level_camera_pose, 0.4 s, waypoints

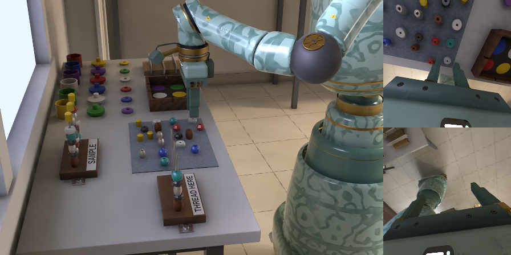R 129 243 1639, 0 100 0, -2 0 100, 110. L 0 483 1077, -1 100 0, -14 0 99, 30. Camera 520, 0 44 90, 100 1 0
R532561660500600500498500600110 L500621519499600500486500599030

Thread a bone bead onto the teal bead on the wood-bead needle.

L500626519499600500486500599030
